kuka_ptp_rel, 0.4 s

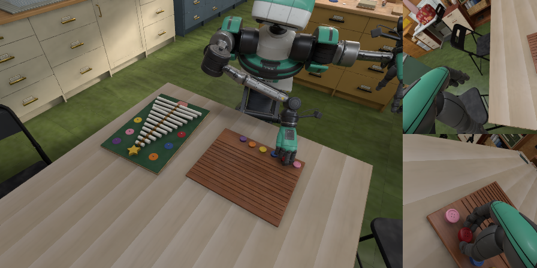R joints 114 4 -109 93 58 -69 93, 531 125 24, -1 0 -100, 99 13 -1, 25, tips 15 26 125, 24 67 126, 6 66 125, -10 40 66, -21 39 60. L joints 116 86 -58 119 86 -99 40, 454 367 318, 0 0 -100, -98 -18 0, 96, tips 15 12 123, 21 -106 124, 4 -106 125, -13 -107 122, -28 -104 102. Torso joints 128. Base. Camera 1214 -52 760, -69 -17 -70, -26 97 2

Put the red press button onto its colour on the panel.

R: PTP_REL {A1 1.21, A2 0.63, A3 1.50, A4 0.66, A5 1.43, A6 -1.14, A7 -1.12}
R: GRIP(6.3)
R: SET_thumb({thumb_x 2.0, thumb_y 21.9, thumb_z -9.2})
R: SET_index({index_x -2.1, index_y -12.2, index_z -4.8})
R: SET_middle({middle_x -0.3, middle_y -10.9, middle_z -5.2})
R: SET_ring({ring_x 0.1, ring_y 0.0, ring_z -4.3})
R: SET_little({little_x 0.5, little_y 0.5, little_z -4.8})
